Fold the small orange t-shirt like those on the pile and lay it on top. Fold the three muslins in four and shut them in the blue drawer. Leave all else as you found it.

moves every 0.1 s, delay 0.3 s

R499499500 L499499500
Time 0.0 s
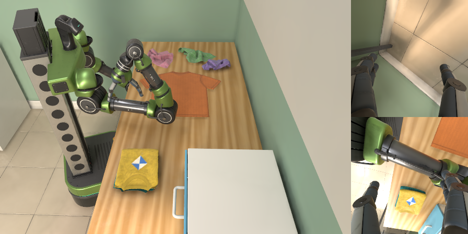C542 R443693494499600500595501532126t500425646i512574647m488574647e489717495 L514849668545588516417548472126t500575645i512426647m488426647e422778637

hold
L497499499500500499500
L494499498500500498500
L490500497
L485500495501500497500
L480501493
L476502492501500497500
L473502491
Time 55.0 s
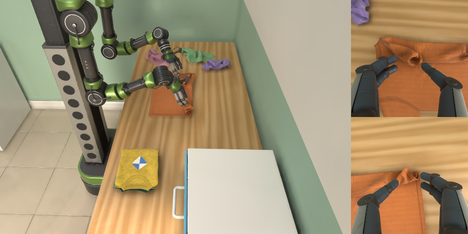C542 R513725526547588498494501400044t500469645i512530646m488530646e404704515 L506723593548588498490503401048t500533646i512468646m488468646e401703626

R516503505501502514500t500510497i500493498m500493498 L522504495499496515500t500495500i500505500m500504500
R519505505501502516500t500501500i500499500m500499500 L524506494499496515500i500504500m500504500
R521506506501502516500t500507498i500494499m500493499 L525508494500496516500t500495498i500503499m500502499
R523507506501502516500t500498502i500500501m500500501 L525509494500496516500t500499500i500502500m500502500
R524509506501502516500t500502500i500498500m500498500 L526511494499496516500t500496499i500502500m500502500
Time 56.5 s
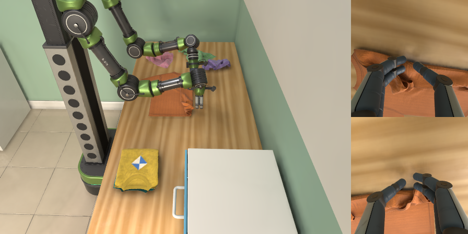C542 R533739531505600500488500401014t500484646i512516646m488515647e443696514 L529738587505600500503500400014t500516645i512485646m488484646e441698619

R482499497 L477500505
R479499496 L474499506
R477500495 L472500507
R477500495 L471500507
R477500494 L471500508
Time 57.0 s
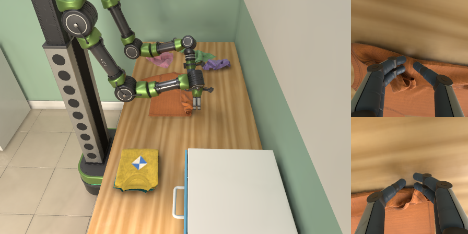C542 R529740531505600500488500401014t500484646i512516646m488515647e439698514 L524740588505600500504500400014t500516645i512485646m488484646e436700620

R477500493 L471500508
R477500493 L472501509
R478501492 L472501510
R478501492 L473502510
R478501491 L473502511
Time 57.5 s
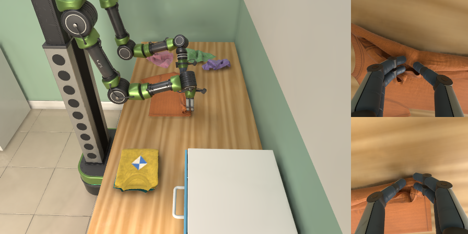C542 R521740529505600500488501401014t500484646i512516646m488515647e430700514 L513740590505600500504500400014t500516645i512485646m488484646e425703622

R478501491 L473502511
R478501491 L472501511
R478500491 L472501511
R478500491 L472501510
R480500491t500501499 L474501510
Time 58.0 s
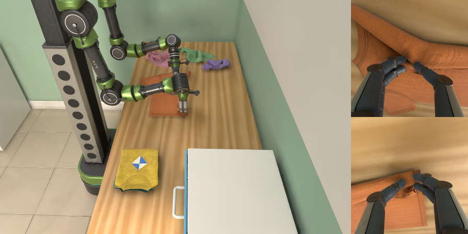C542 R512741525505600500489501401015t500484646i512516646m488515647e422702513 L502741595505600500503500400015t500517646i512485646m488485646e414704624

R483500492t500503498 L477500509t500497499
R487500493 L482500507t500495499
R490500495t500506498 L487500505500499500500t500494498
R491497496500500499500t500505498m500499500 L490497504500499499500t500492498
R490493496499500497500t500508497i500497499m500497499 L490493504500498497500t500491497
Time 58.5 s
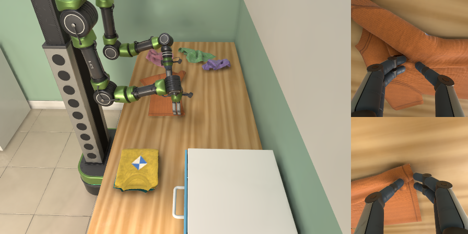C542 R503741522505600500489501401020t500479647i512516646m488515647e414703513 L490741599505600500504500400019t500521647i512485646m488485646e403704626

R485486497499500494500t500511496i500495498m500494498 L486486504500497494500t500490497
R479481497499501491500t500514496i500493498m500493498 L482481504500495491500t500489496
R475476500500501490500t500498501i500501501m500501501 L480476503499494489500t500499500
R474474501500502489500t500496502i500504501m500505501 L480475502498493489500t500503501
R475474503500503489500 L481475501498493489500t500504502
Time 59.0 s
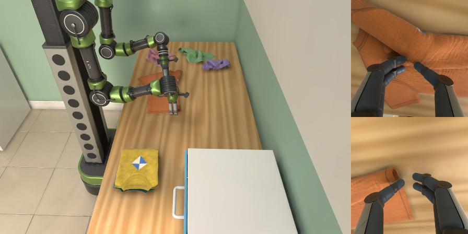C542 R499740520508600500489501401012t500484644i512514646m488513646e409704514 L486739601508600500506499400013t500515645i512485646m488485646e396703626

R477475505500503489500i500503501 L483476501498493489500t500503501
R481479506500503491500 L486479500499495491500
R486484505500502493500 L490484500499496493500
R491491503 L494491500
hold
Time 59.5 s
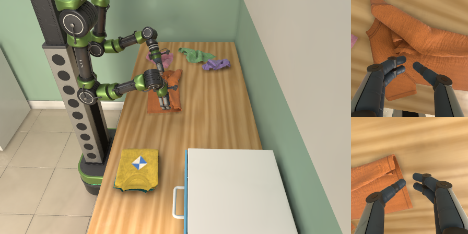C542 R489729521524597500486503401014t500484645i512515646m488515646e393703517 L478729602524597499515495401014t500516645i512485646m488485646e380699628

hold
hold
hold
hold
hold
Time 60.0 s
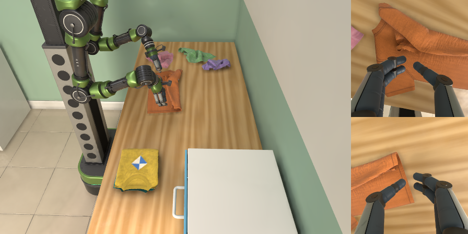C542 R485725522530595499484504401015t500484645i512516647m488516646e386702517 L476725602530595499518493402015t500517646i512485646m488485646e374697629

R500501500 L500500500
hold
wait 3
R501499503500500501500t500491501i500509500m500509501 L501500499500500501500t500509500i500491500m500492500
R503499506500499502500t500485501i500514500m500515501 L504500497500501502500t500515500i500485500m500485500
R507500511500497504500 L509501495500502504500
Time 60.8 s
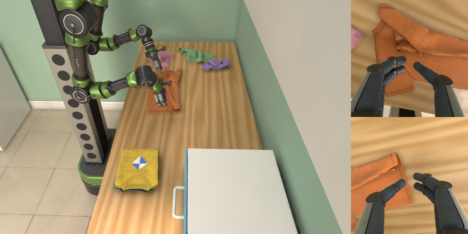C542 R486726522529596499484504401015t500484645i512516647m488516646e386702517 L476725602530596499518493402015t500517646i512485646m488485646e374697629

R511502516499495506500t500492500m500508500 L514502492501503506500
R514504520499494508500 L518503490501504508500
R516505523499493509500 L520505488501504509500
R517507524499492510500 L520507487501504510500
R517508524499492510500 L519509487501505510500
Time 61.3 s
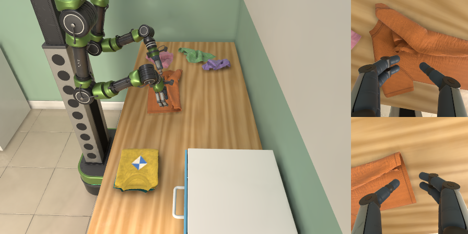C542 R487726525526597499487503401042t500470646i512529647m488529647e391703516 L478726600526597499516494402042t500531646i512471647m488471647e380699629

R517510524499492510500 L518510486501505510500
R516512523500492510500 L516512486501505510500
R516514522500492509500 L515514486501504509500
R516517521500493508500 L513517486501504508500
R513520517500494506500 L510519489500503506500
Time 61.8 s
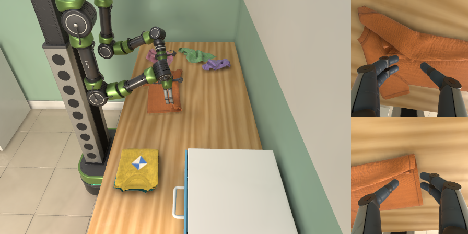C542 R494729535512599499497500400044t500469646i512530647m488530647e407704515 L487729595512599499510498401044t500531646i512470647m488470647e398703627

R508521511500495504500 L506520493500502505500
R504518506 L502517497
R501513503 L500512499
R501507501 L501506500
R502503500 L503503500
